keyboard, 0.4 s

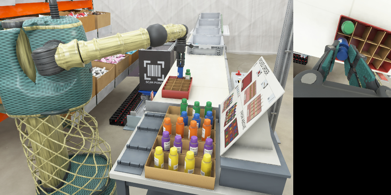R 235 464 1616, 0 100 0, -26 0 -96, 23. Base. Camera 631, -1 41 91, 100 2 0

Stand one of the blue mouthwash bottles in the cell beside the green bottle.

> f45 x23
